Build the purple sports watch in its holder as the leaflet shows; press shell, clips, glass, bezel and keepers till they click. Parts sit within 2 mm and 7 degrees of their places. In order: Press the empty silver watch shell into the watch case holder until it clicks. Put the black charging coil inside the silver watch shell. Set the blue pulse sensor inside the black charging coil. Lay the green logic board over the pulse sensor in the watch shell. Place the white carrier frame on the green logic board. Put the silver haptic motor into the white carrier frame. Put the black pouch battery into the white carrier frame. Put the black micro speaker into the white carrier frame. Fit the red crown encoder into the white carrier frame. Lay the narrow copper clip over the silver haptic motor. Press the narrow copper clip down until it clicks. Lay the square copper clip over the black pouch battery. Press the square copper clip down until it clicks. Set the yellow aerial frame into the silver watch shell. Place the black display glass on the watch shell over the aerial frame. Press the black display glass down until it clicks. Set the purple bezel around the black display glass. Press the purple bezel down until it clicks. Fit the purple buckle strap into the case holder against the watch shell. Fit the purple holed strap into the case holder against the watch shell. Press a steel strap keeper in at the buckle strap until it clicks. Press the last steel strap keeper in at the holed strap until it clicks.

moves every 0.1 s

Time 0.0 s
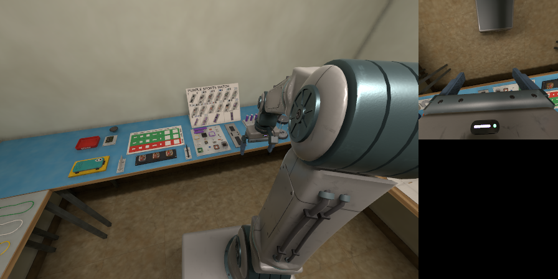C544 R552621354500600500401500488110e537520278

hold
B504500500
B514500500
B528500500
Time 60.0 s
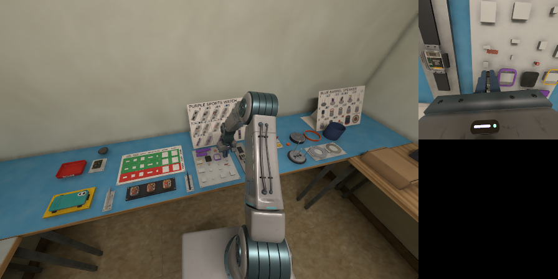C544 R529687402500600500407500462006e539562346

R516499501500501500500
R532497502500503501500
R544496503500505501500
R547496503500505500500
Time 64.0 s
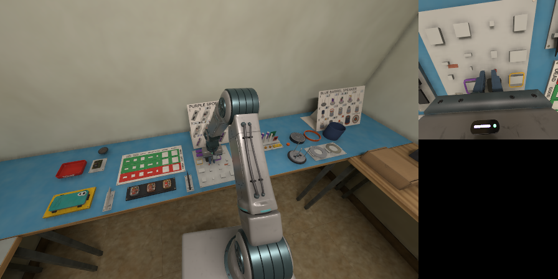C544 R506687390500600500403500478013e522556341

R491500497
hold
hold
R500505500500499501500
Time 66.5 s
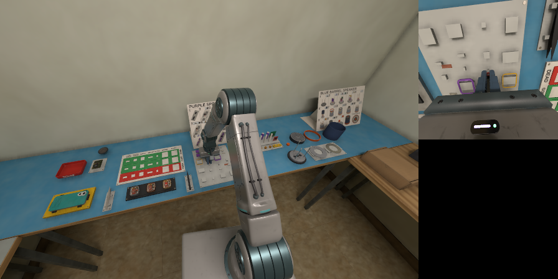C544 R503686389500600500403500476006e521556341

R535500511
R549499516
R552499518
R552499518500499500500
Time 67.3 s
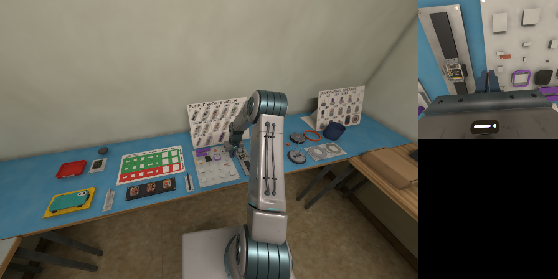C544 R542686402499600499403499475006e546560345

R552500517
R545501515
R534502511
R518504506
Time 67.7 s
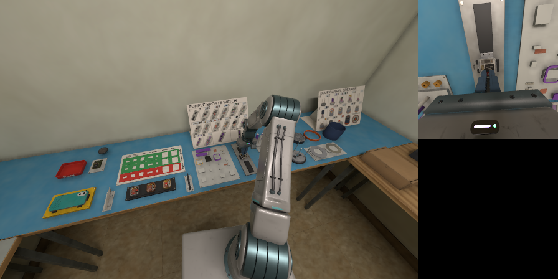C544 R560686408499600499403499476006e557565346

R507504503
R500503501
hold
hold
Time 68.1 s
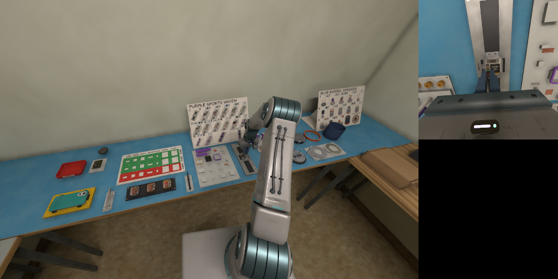C544 R562688408500600500403500476006e558566347

R500500499
hold
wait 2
R500500500500500500510
R500500500500500500504
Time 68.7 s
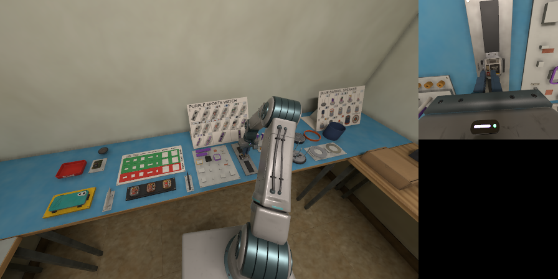C544 R562688408500600500403500476016e558566346

hold
hold
R500497500
R500491500
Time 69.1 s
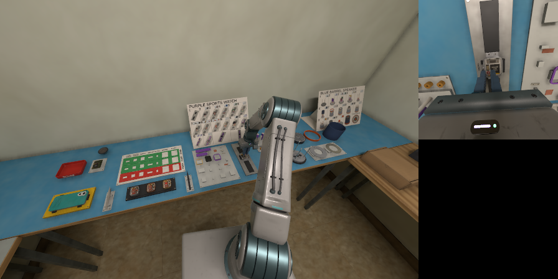C544 R562687408500600500403500476010e558566346

R500490500
hold
R500499500
hold
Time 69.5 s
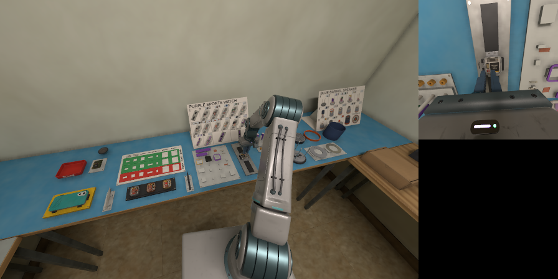C544 R562685408500600500403500475010e557565345

hold
R495500497500508500506
R490501495500516500500
R486501493500520500500
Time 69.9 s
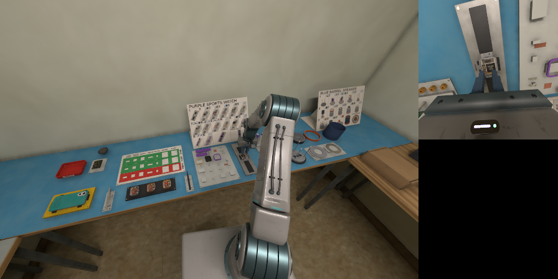C544 R559685407500600500401500489016e555564345

R485501492500521500500
R484502491500521500500
R484501492500520500500
R485501492500520500500
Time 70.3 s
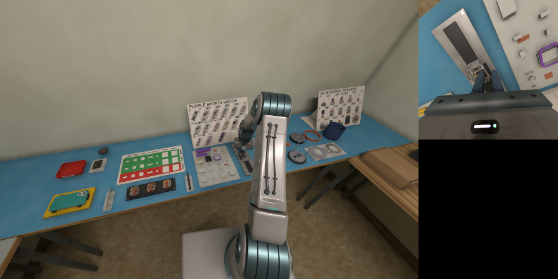C544 R553686404500600500402500519016e549561345

R485501492500520500500
R485502491500520500500
R484502491500520500500
R485501492500520500500
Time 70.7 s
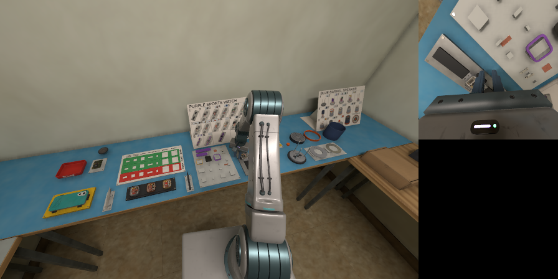C544 R547686400500600500410500543016e542559345

R485501492500520500500
R484502492500520500500
R484502491500521500500
R485502491500521501500
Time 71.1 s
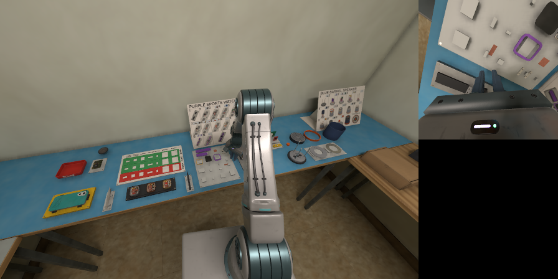C544 R540687397500600500429500570016e535558344

R485502491500520501500
R485502492500520500500
R484502492499520500500
R484501492500520500500
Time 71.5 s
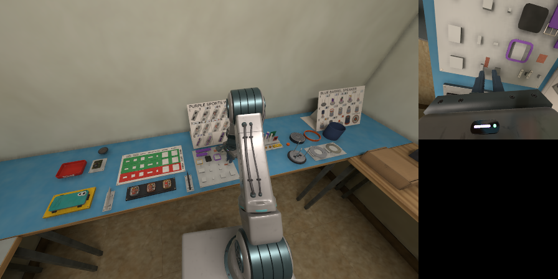C544 R534688393500600500452500588016e528557343

R485501492500520500500
R486501492500520500500
R488502493500519500500
R493501496500512500500
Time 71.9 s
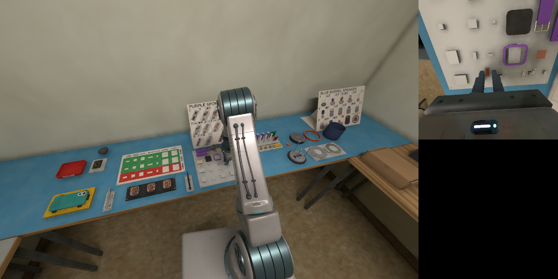C544 R529688390500600500475500597016e521556341

hold
R500500500
hold
R500501500
R501507500500501500500
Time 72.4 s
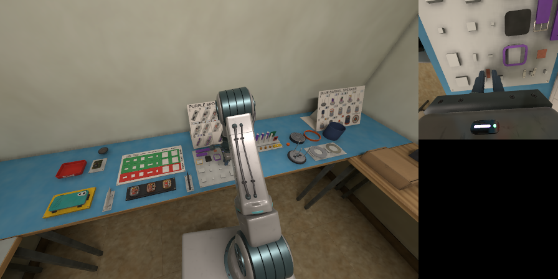C544 R529688390500600500478500598016e520556341

R502512500
R501511500
R500506500
hold
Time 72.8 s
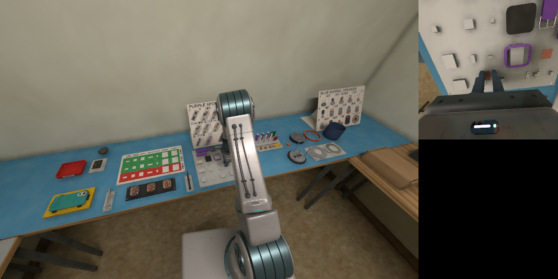C544 R529692390500600500479500598016e521559343

R500501500
R500501500500500500497
hold
R500501501500500500497
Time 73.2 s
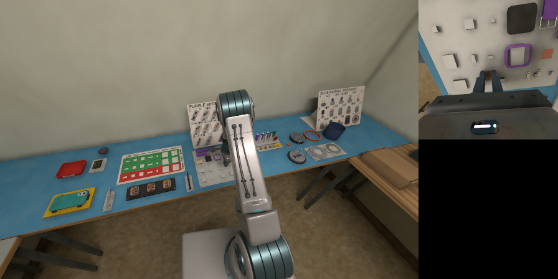C544 R529692390500600500479500598013e520559343

hold
R500501500500500500497
hold
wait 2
R500493500
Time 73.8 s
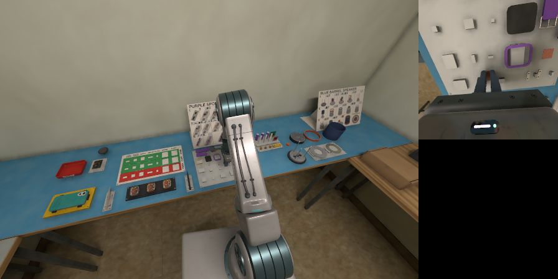C544 R529692390500600500479500598009e520559343

R500486500
R500487500
hold
hold
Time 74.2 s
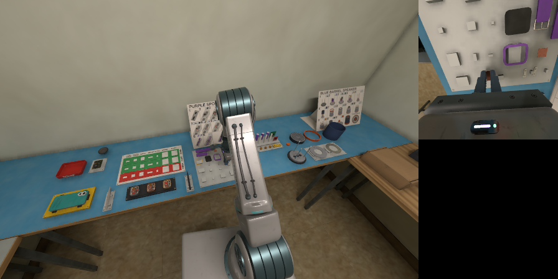C544 R529688390500600500479500598009e520556341

hold
R514498505
R528496510500499500500
R540495514
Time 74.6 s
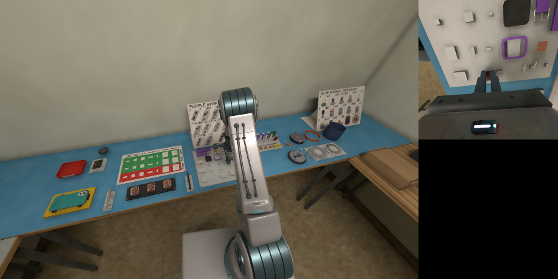C544 R533688391500600500479500598009e524557342

R543495514500499500500
R544496514500499500500
R543498514500498500500
R537500513
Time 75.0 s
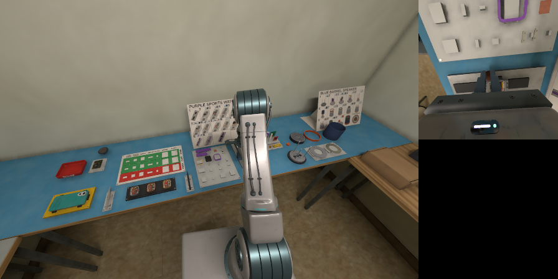C544 R552686398500600500477500597009e534559345

R529501510
R516503506
R506504501
R500503500
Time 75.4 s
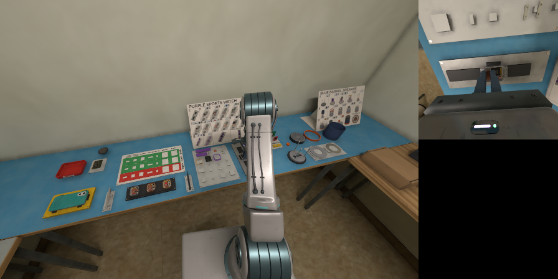C544 R559687400500600500477500597009e539562347

hold
hold
hold
R499500500500499500500
hold
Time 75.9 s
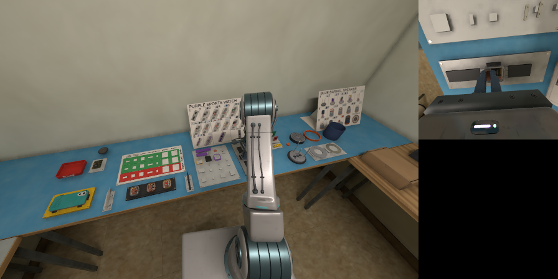C544 R559688400500600500476500597009e539562347

R500500500
hold
hold
R500500500500500500504
hold
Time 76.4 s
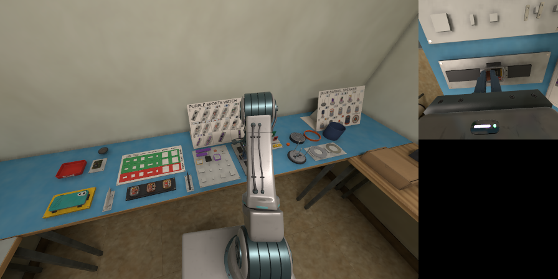C544 R559688400500600500476500597011e539562347

hold
hold
R500498500
R500496500
R500495500
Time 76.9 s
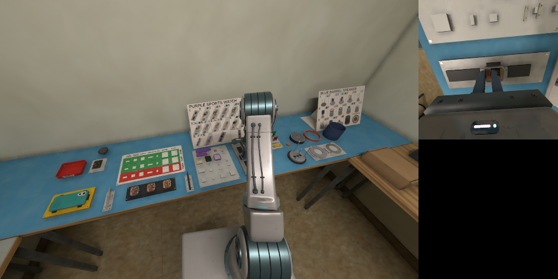C544 R559687400500600500476500597013e539561346

hold
hold
hold
R502502504500500500495
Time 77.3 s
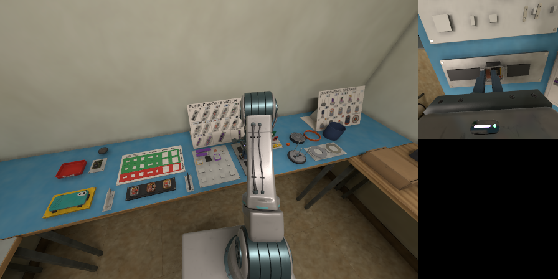C544 R559686400500600500476500597013e539561346

R503504507
R502503506
R501501503
R500501500
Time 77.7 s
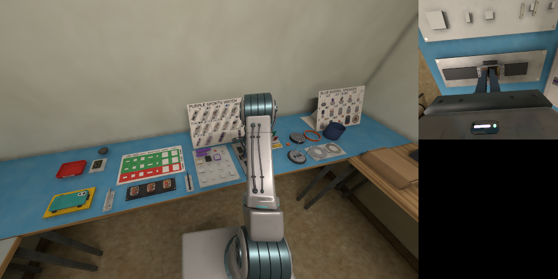C544 R560687402500600500476500597006e539563347

R500504500
R500506500
R500506500
R500507500
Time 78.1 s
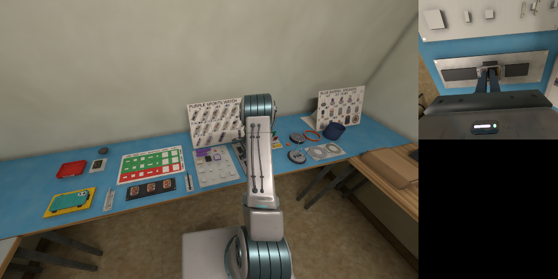C544 R560688403500600500476500597006e539564348

R500509500
R500510500
R500509500
R500505500
R500502500
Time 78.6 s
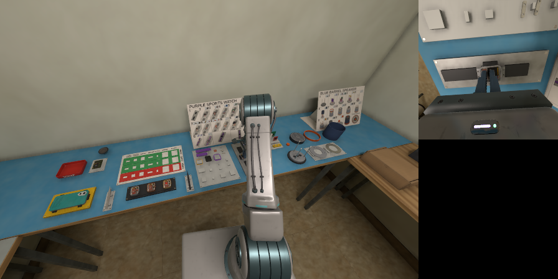C544 R560689403500600500476500597006e539564348

R500501500
hold
hold
R500496500
R498492501500500500520
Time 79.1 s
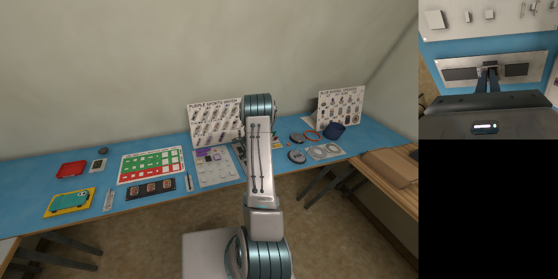C544 R560688402500600500476500597006e539563348

R485493505
R469497510
R456500515
R452501517
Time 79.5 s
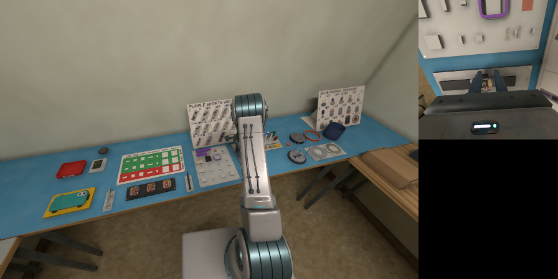C544 R547686407500600500476500597026e532564348

R450502518
R450503518
R450504517
R452505517
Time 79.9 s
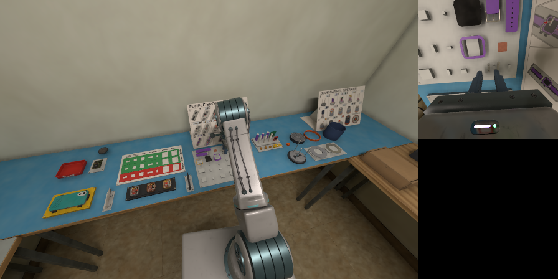C544 R527688414500600499476501597026e520569350

R455506516
R461506514
R476504508
R491502503
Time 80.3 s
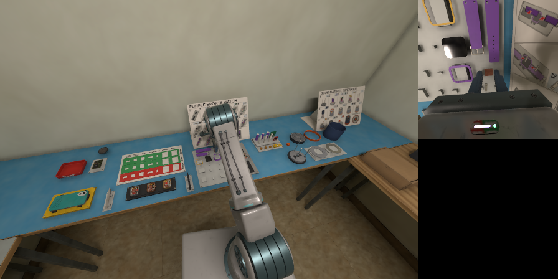C544 R514690419500600499476501597026e512575351

hold
hold
R500504500
R501508500
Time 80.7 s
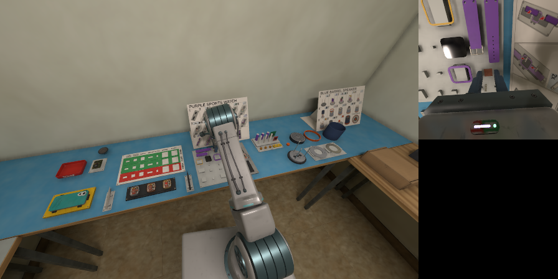C544 R514690419500600500476500597026e512575351

R501509500
R500505500
R500502500
R500501500500500500497
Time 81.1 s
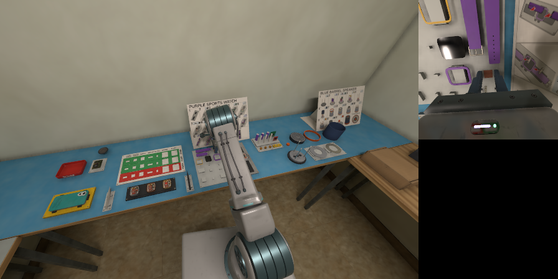C544 R514693419500600500476500597026e512577352

hold
hold
R500501500500500500497
hold
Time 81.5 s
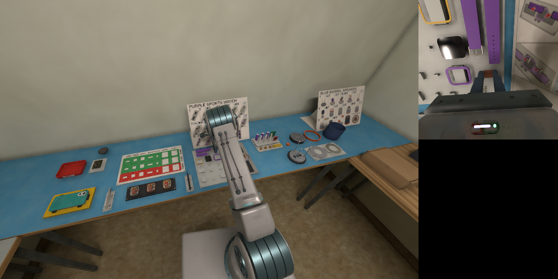C544 R514693419500600500476500597020e512577352

R500501500500500500497
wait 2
R500494500500500500496
R500489500500500500509
R500490500
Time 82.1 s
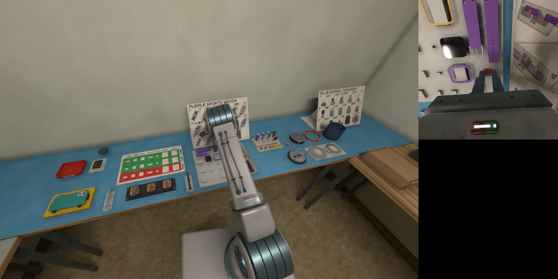C544 R514690419500600500476500597016e512576351

hold
R500499500
hold
R500500500500500500508
